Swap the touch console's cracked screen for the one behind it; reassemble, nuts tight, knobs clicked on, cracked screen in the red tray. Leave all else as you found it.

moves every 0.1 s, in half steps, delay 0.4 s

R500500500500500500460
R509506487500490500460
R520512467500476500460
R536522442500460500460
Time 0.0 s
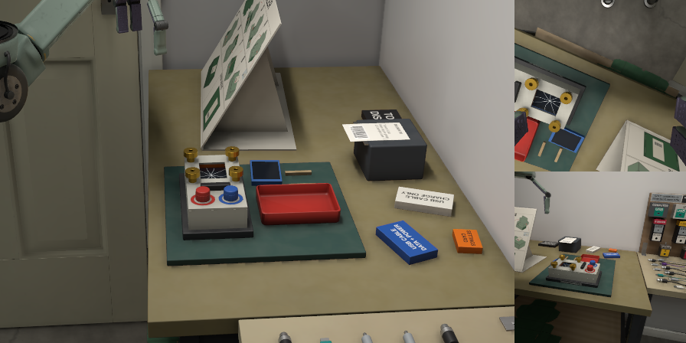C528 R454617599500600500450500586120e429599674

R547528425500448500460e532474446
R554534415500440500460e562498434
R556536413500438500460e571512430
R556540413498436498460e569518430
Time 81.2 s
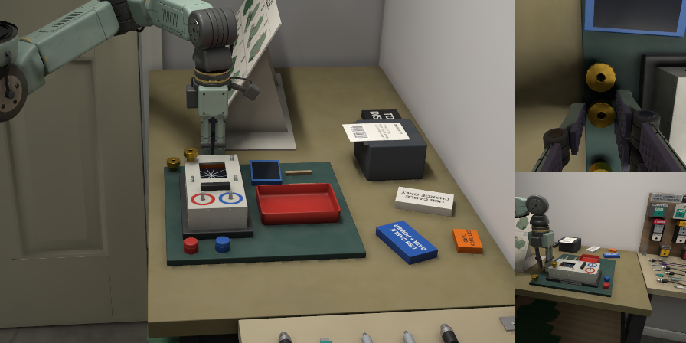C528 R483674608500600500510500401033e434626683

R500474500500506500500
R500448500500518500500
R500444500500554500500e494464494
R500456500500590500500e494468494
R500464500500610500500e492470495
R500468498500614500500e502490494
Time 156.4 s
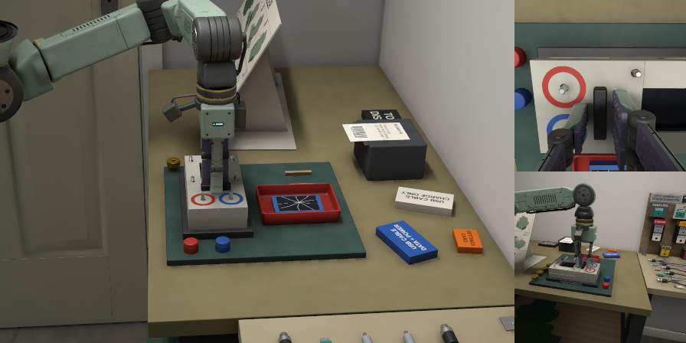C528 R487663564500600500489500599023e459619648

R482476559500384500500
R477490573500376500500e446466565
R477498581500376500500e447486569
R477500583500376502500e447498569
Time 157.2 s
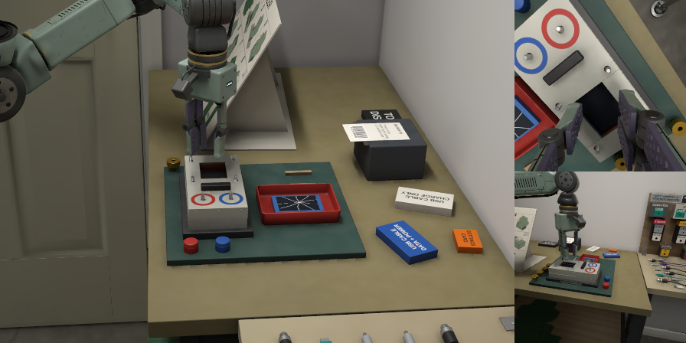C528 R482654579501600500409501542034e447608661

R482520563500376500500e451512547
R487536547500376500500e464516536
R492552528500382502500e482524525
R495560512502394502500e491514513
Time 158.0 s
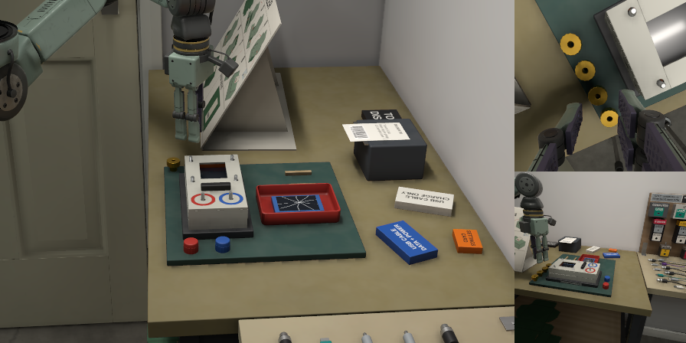C528 R474660607500600499475500403034e426611683

hold
R500508500
R500520500
R500530500
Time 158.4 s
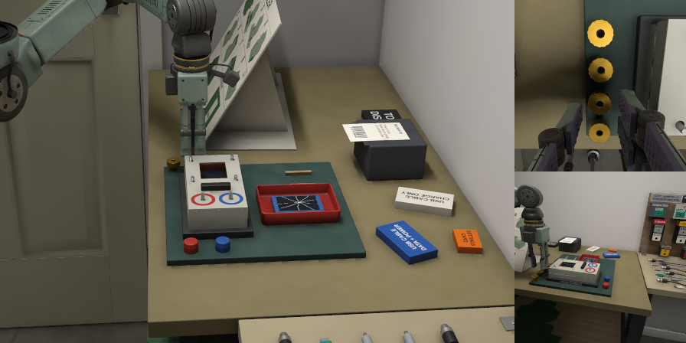C528 R474667607500600500512500401034e426613684

R500528500
R500522500500500500467
R500512500
hold
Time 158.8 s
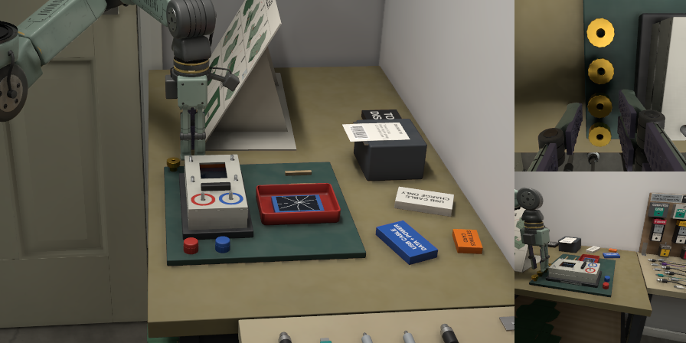C528 R474670607500600500511500401034e426614684

hold
hold
hold
hold
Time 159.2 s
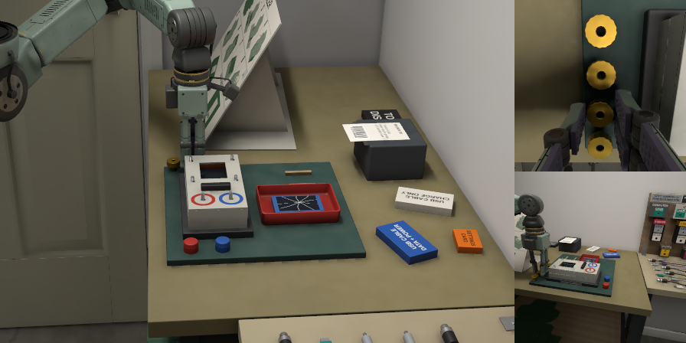C528 R474674607500600500511500401024e427615684

R500488500
R500476500
R500464500
R500456500500494500500
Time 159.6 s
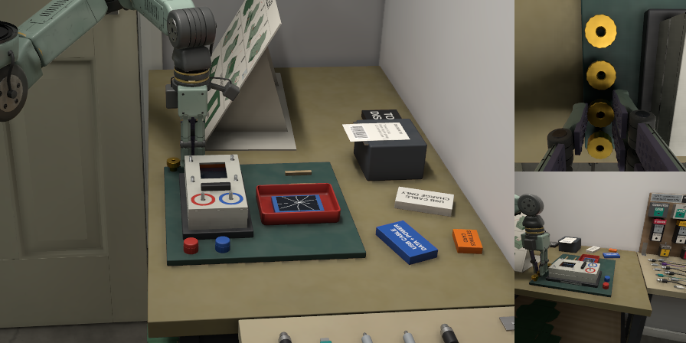C528 R474674607500600500511500401022e427615684

R500440500500466500500e495474492
R500428496502432500500e501474488
R501430484500414500500e507470480
R502444466500408500500e520476473
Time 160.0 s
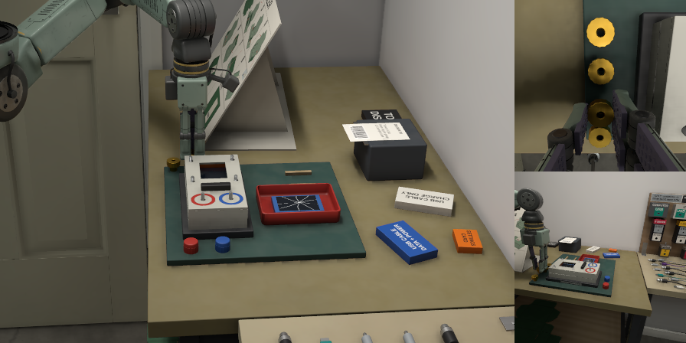C528 R474667607500600500513500401022e426612684

R501466446500406500500e541488463
R503488430500406502500e557502456
R502510432500408502500e547494457
R501524446500416500500e532494468
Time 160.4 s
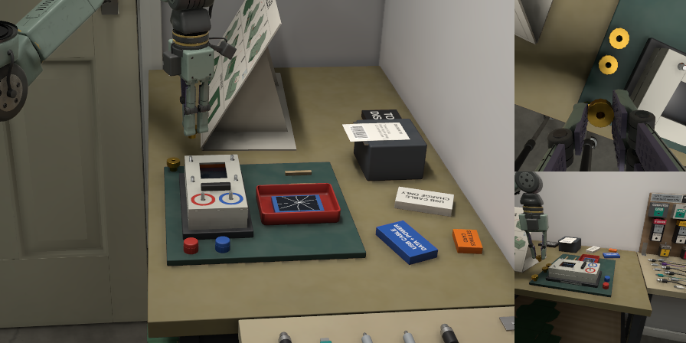C528 R474655605501600500556500417022e426608682

R500526470500446498500e521508485
R501518488e516524499
Re508520505
R500502502
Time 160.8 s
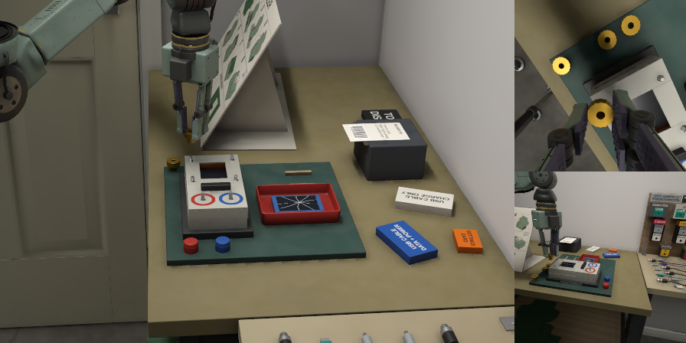C528 R474654591500600501597500474022e436605672

hold
hold
R500508500
R498514498
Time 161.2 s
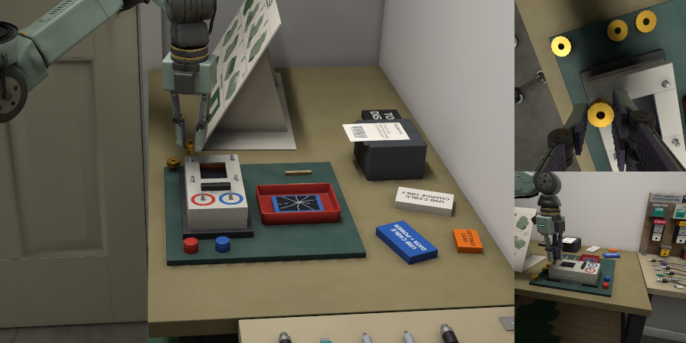C528 R474656590500600500599500484022e438609671

R498518498
R500516500
R500510500
hold
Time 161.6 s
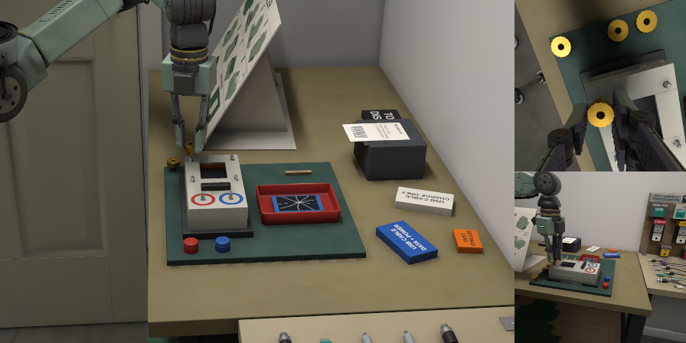C528 R474657590500600500599500483022e438609672

hold
R500504498500550500500
R500504498500600500500
R500504498498624502500e528560502
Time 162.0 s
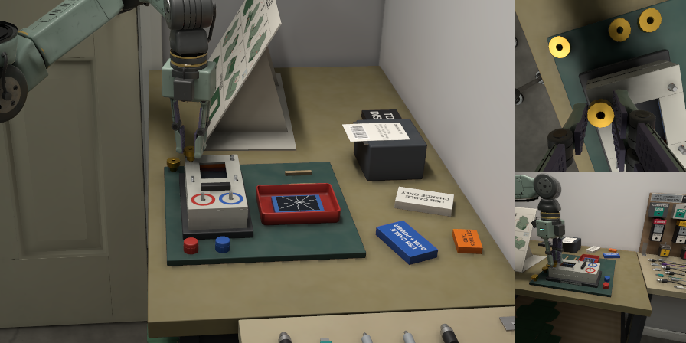C528 R474659590500600500599500483022e438610672

R500504498498628502500e516536501
R500504498500626500500e508518501
R498504498500626500500e502502500
R498504498500628500500e502504500
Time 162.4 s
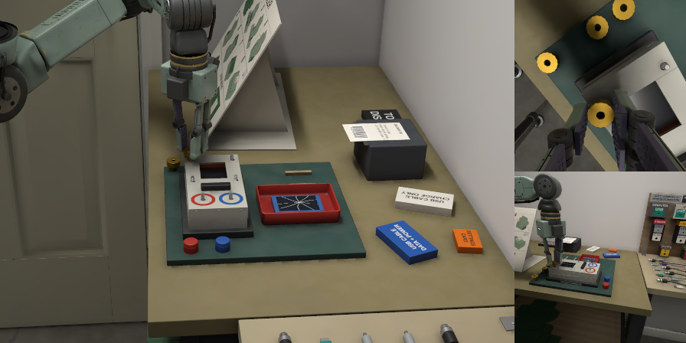C528 R474659590501600501582500443022e440613672

R498504498500628502500e500502502
R498504498500628502500e498498502
R498504500500628502500e500502502
R498504500500628500500e498500502
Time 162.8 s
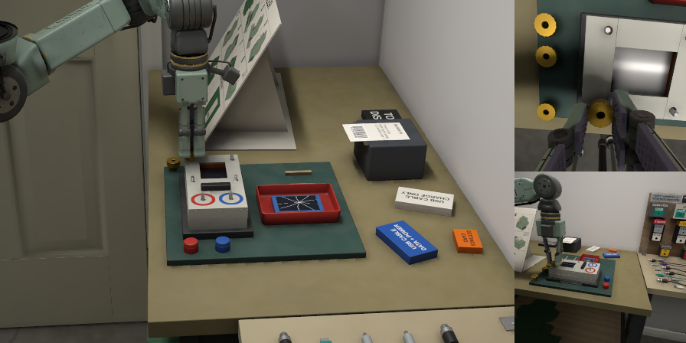C528 R474660590500600500508500400022e443618672

R498504500500628502500e502504500
R498504500500630502500e500500500
R498504500500628502500e498498502
R498504500500626502500e502504500
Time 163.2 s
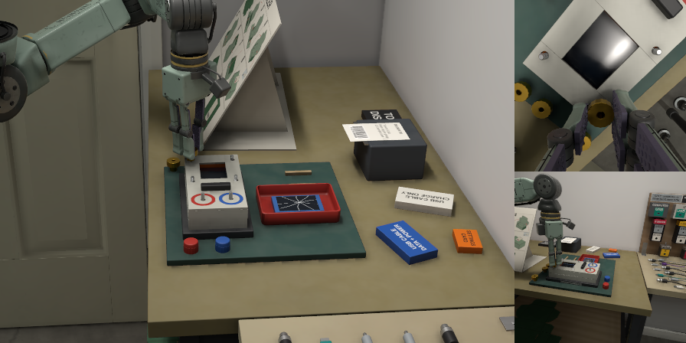C528 R474660590500600500428500431022e442618672

R498504500500628500500e500498498
R498504500500628500500e504510500
R498504500500628500500e500502500
R500504502500630500500e504510498
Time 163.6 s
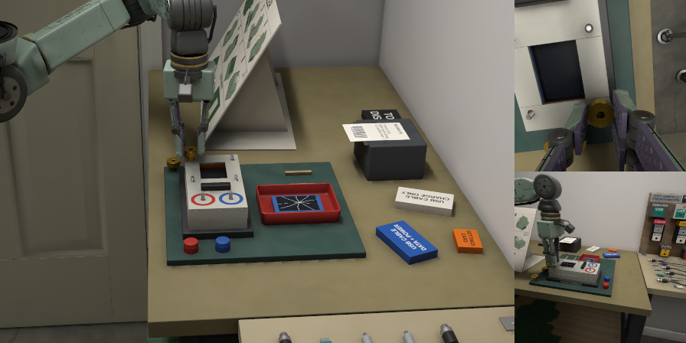C528 R474660590500600500401500513022e442618672

R500504502500628500500e498498500
R500504502500628500500e498498500
R500504500500630500500e500500500
R500504500500628500500e504506498
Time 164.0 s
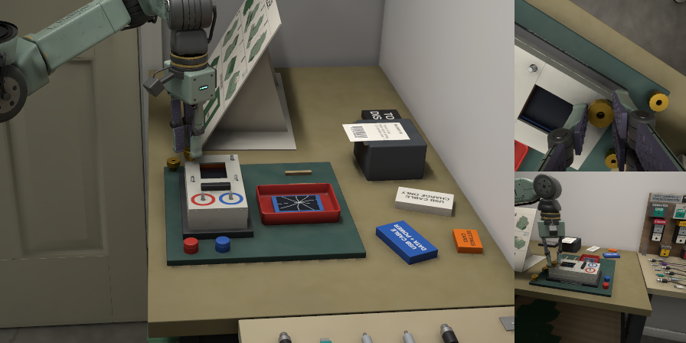C528 R474660590500600500448500586022e443618672

R500504500500618500500e502504500
R500504500500578500500
R500504500500532500500
hold
